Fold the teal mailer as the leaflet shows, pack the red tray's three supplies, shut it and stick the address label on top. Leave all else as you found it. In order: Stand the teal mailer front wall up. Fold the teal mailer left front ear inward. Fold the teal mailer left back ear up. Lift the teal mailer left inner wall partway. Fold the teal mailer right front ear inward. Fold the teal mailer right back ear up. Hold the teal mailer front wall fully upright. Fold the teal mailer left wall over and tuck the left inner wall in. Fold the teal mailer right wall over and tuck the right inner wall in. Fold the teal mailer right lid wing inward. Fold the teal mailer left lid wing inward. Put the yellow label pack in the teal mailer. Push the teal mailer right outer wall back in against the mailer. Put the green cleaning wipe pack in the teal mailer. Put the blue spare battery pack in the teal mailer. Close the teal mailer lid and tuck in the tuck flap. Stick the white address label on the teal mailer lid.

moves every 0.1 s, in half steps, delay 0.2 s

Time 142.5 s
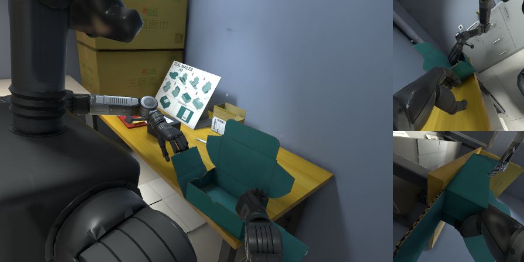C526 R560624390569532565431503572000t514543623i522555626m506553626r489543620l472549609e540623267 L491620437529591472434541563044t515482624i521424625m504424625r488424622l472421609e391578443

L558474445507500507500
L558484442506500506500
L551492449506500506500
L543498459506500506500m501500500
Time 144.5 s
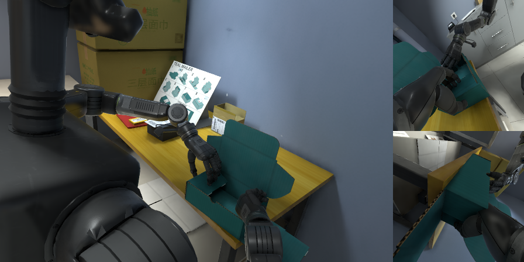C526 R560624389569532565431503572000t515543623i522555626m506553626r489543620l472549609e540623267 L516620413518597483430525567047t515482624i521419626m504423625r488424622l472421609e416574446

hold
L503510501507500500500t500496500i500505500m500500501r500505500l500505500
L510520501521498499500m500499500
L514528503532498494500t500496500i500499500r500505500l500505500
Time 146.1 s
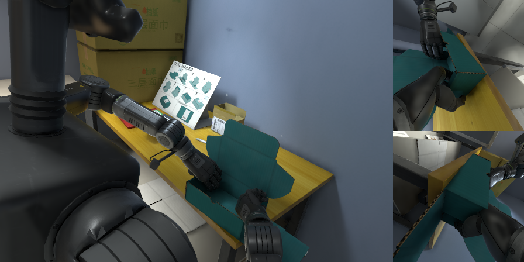C526 R560624389569532565431503572000t515543623i522555626m506553626r489543620l472549609e540623267 L520630419533585542426496567023t516470623i521433625m504430624r488433622l472431609e419567446

L503502508516500485500t500490497i500507498r500503500l500503500
L501502506511500491500t500489497i500507498m500504499r500503500l500503500
L500500504506500494500t499489496i500507498m500504499r500503500l500503500
L501500502504502495500t499489497
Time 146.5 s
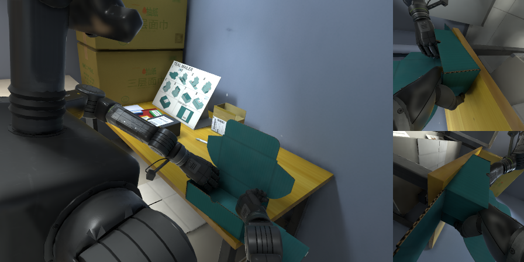C526 R560624389569532564431503573000t515543623i522555626m506553626r489543620l472549609e540623267 L521631422542574552425496566012t517464622i521439624m504434624r488436622l472434609e415575446

L502500499504502495500t499488496i499506499m500503500r500502500l500502500
Lt499487496i499506499l500502500
L502502499503502498500t499485494i499507498m500503499r500502500l500502500
Lt499483493i500508497m500503499r500503500l500503500
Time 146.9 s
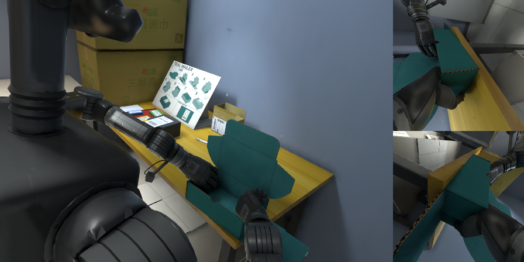C526 R560624389570532564431503573000t515543623i522555626m506553626r489543620l472549609e539623267 L521631422544572554425496566007t517462622i521442623m504439624r488439622l472437609e414577445

L503502501502502496500t499482493i500509497m500503499
Lt499481492
Lt500479492i499510497m500503500r500504498
Lt500478490i499511496m500503499r500505498l500501500
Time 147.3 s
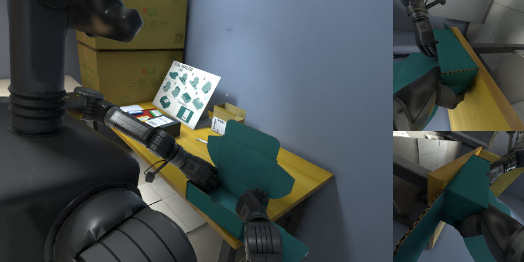C526 R560624389570532564431503573000t515543623i522555626m506553626r489543620l472549609e539623267 L521631422544572554425496566005t517462622i521443624m504441623r488441622l472440609e414577445

Lt500476490i499512496m500504499l500502500
L502504499509502492500t500475489i500513495m500505498
L502504496516502485500t499479491i500511496m500503499r501503499
L502508496521502480500t498481492i500508497m500502499
L501510497521502477500t497482493i499506498m500501500r500502499
L499516498521504480500t500482493i499506498
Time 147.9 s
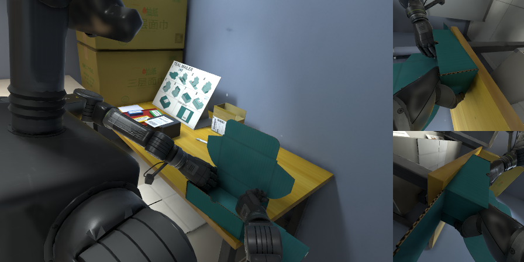C526 R560624389570532564431503573000t514543623i522555626m506553626r489543620l472549609e539623267 L521630421546568557425496566004t517463623i522444624m504443623r488443621l472442609e413580445

L500520500519504481500t499482493e480546487
L500522500519504481500t499483494i499505498m500499500
L497526499517504482500i499504498
L497530499512504485500t497483494
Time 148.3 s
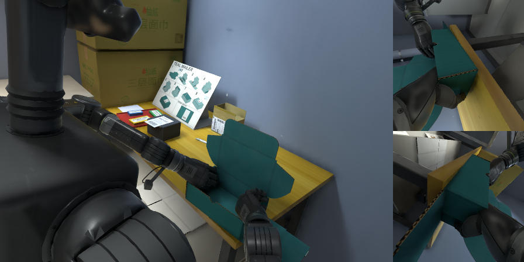C526 R560623389570530565431503573000t514543623i522555626m506553626r489543619l472549609e539623267 L521629421550559563424497564006t520465624i521446624m504444623r488444621l472442609e412584444

L496532498510504489500
Lt497483494
hold
Lt497484494
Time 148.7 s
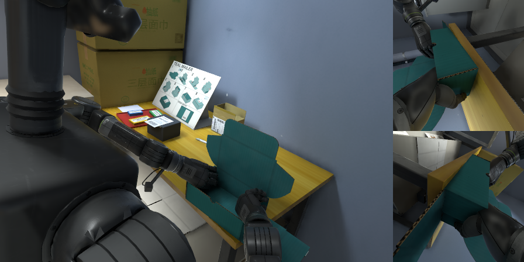C526 R560623389570530565431503573000t514543623i522555626m506553626r489543619l472549609e539623267 L522627422553554566424496565006t520466624i520446623m504442623r488445621l472442609e412585444

hold
Li500503499
L496534498501504494500t498492497i500502499
L497532499492504503500t500499500i500501500
L499526498486502509500t500501500i500499500m500499500r500499500l500499500
L503518501486502511500t502501500i500498500m500498500r500498500l500498500
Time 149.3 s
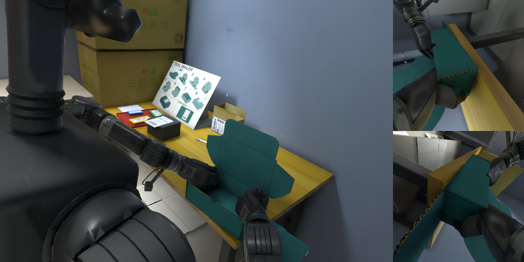C526 R560623389570531565431503573000t515543623i522555626m506553626r489543619l472549609e539623267 L522628421552557564424496565008t519467624i520445623m504442623r488445621l472442609e412585444

L506500499485504514500t502501499i500497500m500497500r500497500l500497500
L508480497482502516500t501501499i500497500m500496500r500496500l500496500
L505464492482502516500t499508500i500490501m500490501r500490500l499489500
L500460493481504514500t496510500i500487502m500490502r500489501l499486500
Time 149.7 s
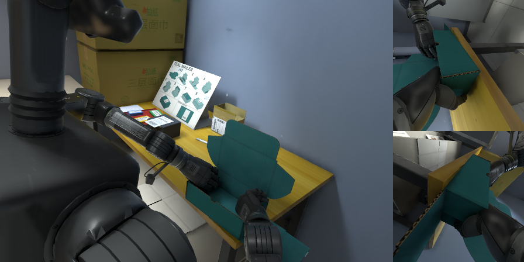C526 R560624389570532564431503573000t515543623i522555626m506553626r489543619l472549609e539623267 L521630420544571554425496566014t520470624i520443624m504440623r488442620l472440609e415578445

L497464495481504512500t495508499i500488501m500492501r500489501l500490500
L497466495482504509500t495504500i501492501m500496501l501495500
L497468495481504507500t498499500i501495500
L494468494480504506500e496460500
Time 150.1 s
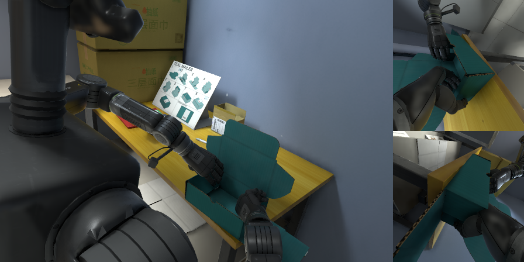C526 R560624389569532564431503572000t515543623i522555626m506553626r489543619l472549609e539623267 L521623419538582543427498568037t516481624i520428625m504429625r488430621l471427609e417566447

L494468494478506507500t500497500i500500499e491466501
L494468494478506507500r500501500l500501500e493478500
L497470495478506507500t501492499i500503500m500502500r500504500l500504500
L495476496477504505500t501487498i500506500m500503499
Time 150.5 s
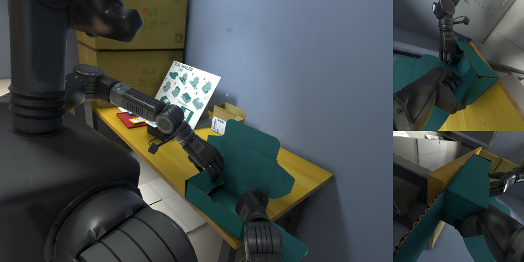C526 R560624389569532565431503572000t515543623i522555626m506553626r489543619l472549609e539623267 L520617417535589529429505571040t515481624i521425625m504428625r488428621l472426609e416559447

L495480496477504505500t501489498r500498500l500498500
L493482497477504505500t500504501i500501500m500498500
L503482486481502512500
L517486470488500526500
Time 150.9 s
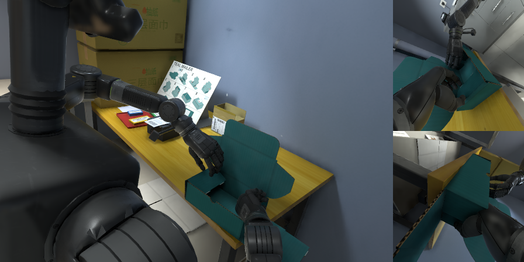C526 R560624390569532565431503572000t515543623i522555626m506553626r489543619l472549609e539623267 L519612416533593514432514572024t516470623i521430625m504431624r488429621l472427609e414559447

L531486455494498535500i500499500
L536488452496496538500e593456479
L532494454496496535500
L526506462498498530500
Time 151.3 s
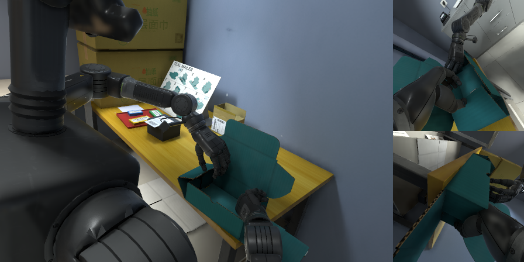C526 R560624390569532565431503572000t515543623i522555626m506553626r489543619l472549609e539623267 L522609409515599506429507570035t515478625i521429625m504428625r487427621l472425609e423557446

L518528472498498520500
L509554487
L501570497
L498574501500500500500e506536499
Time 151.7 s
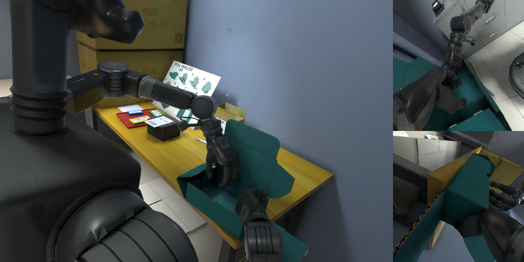C526 R560624390569532565431503572000t515543623i522555626m506553626r489543619l472549609e539624267 L527615402496600504428494569035t515478625i521428625m504428625r487427621l472425609e440554441

L500572500e508532497
L499564498e508532497
L499552498e503528498
L500536500
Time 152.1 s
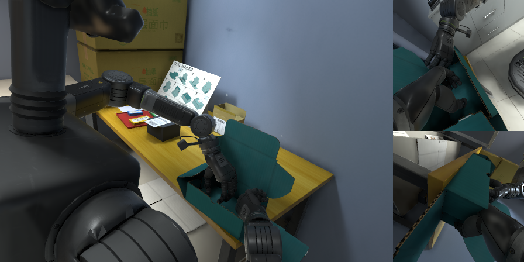C526 R560624390569532565431503572000t515543623i522555626m506553626r489543619l472549609e539623267 L527628402496600504428494569035t515478625i521428625m504428625r487427621l472425609e441560441

L498528501
L495526503i499497502m500498501
Li499496502
Li499495502m500496502
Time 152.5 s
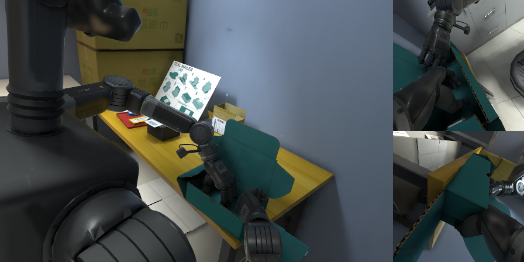C526 R560624389569532565431503572000t515543623i522555626m506553626r489543619l472549609e539623267 L527632401498600503428496569032t515478625i521432624m504431624r487427621l472425609e441564440

Li500493502m500496502
L494518506t500496500i500497502m500500502r500503500l500502500
L496482505t500494500i500500502m500503501r500505500l500505500
L496440505i500502501r500505500
L498400501t500495500i500506500m500506500r500505500l501505500e494440501
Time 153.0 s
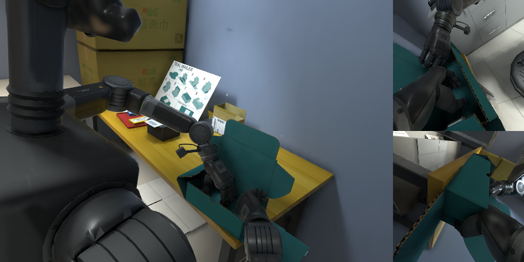C526 R560624390569532565431503572000t514543623i522555626m506553626r489543619l472549609e539623267 L527631402497600503428496569030t515475625i521430626m504430626r488430622l472428609e441564440

L499388498t500495500i500507500m500505500r500505500l501506500e493434500
L499386498t500495500i500506500m500505500r500505500e493438497
L495396503499500498500t500496500i500507500m500506500r500505500l500505500e487450499
L481418519494496494500t499495500i500507500m500506500r500505500l500505500
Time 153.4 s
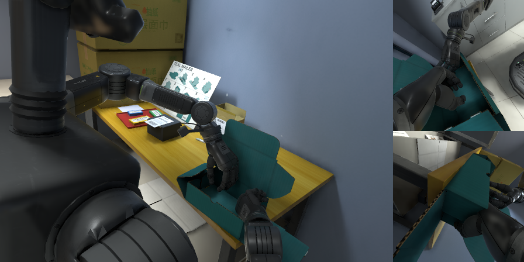C526 R560624390569532565431503572000t514543623i522555626m506553626r489543619l472549609e539623267 L527613402497600504428495569018t516470625i521437626m504436626r488436622l473434609e440554441

L460452537490492488500t499495500i500507500m500506500r500505500l500505500
R499516498 L439480557484488482500t500495500i500507500m500506500r500505500l500506500
L428496569481486477500t500495500i500506500m500506500r500505500l500506500
L424506574479484473500t500495500m500505500r500505500l500506500e366550520
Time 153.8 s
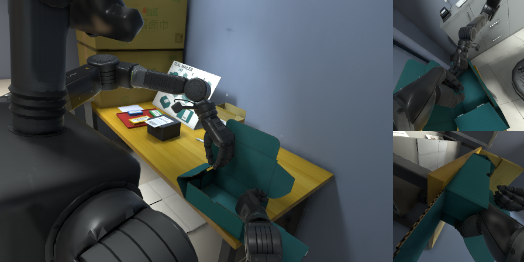C526 R560624390569532565431503572000t514543623i522555626m506553626r489543619l472549609e539623267 L521598407503600499425503566004t515464625i521445626m504444626r487442622l473440610e432548443

L423508572479484473500t500498499m500501499r500505500e369550506
L427514567480484475500t502484493i499509496m500505497e376552495
L436522559480486475500t504470485i498517492m501508495e394554486
L456544542482490476500t505468483i498519491m501509496
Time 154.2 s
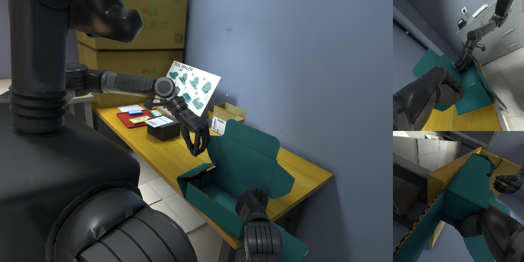C526 R560624390569532565431503572000t514543623i522555626m506553626r489543619l472549609e540623267 L506599421522597486421526556000t515460624i521449626m504449625r487448622l472447610e405558447

L477566524482496476500t503478490i498514494m500505498
L493582507485500476500t502488495i499509496m499503499
L500586500486500478500t501497498i501505498m499501500
L506574494490500485500t501502500i502502500m500499501
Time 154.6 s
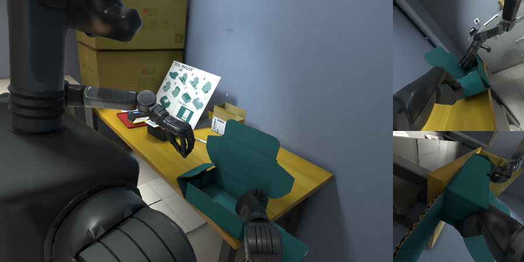C526 R560624390569532565431503572000t514543623i522555626m506553626r489543619l472549609e540623267 L499609429540588475425547546000t513454622i519448626m504450625r487449622l472447610e388571444

L511560488494500490500t501502500
L519534481496502493500
L522510479496502493500
L521496480i500502499m500500499
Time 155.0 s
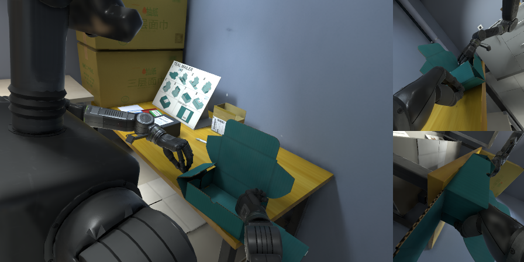C526 R560624390569532565431503572000t514543623i522555626m506553626r489543619l472549609e540623267 L501624426549582469431558543000t514458623i522448626m504449626r487449622l472447610e388586441

L515492483499502498500
L514494484
L515494486499502498500m500501500
L513494487
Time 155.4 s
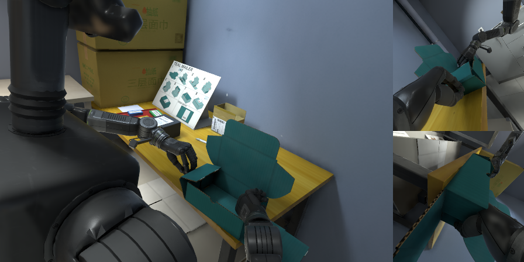C526 R560624390569532565431503572000t514543623i522555626m506553626r489543619l472549609e540623267 L504623423551580468432560543000t514458623i522449626m504450625r487449622l472447610e390587441

L513496487
L513498487500502500500
L513500487t501498499
L513500487499502498500i499502499
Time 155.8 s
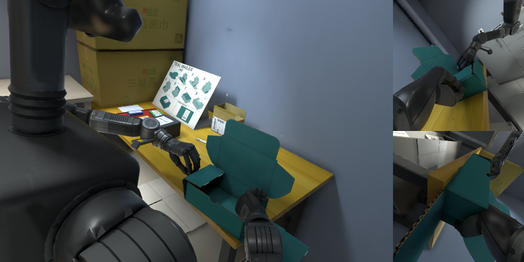C526 R560624390569532565431503572000t514543623i522555626m506553626r489543619l472549609e540623267 L507622421551579467433561543000t514458623i522449626m504451625r487449622l472447610e393588441

L511500488
L507500493t501498500
hold
hold
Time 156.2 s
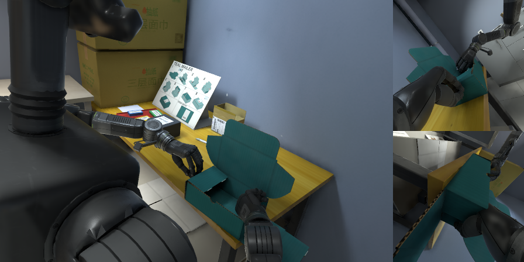C526 R560624390569532565431503572000t514543623i522555626m506553626r489543619l472549609e540623267 L509622419551579466434562543000t514458623i521449625m504451625r487449622l472447610e395589441

hold
L503498501498510497500m500499500
L504494502496520493500t501501500i500499500m500497500r500497500l500498500e522530491
L502494503493524493500t500506501i500493501m500492501r500492500l500495500
L502492503493522493500t500510501i501490501m500488502l500492500e530530491
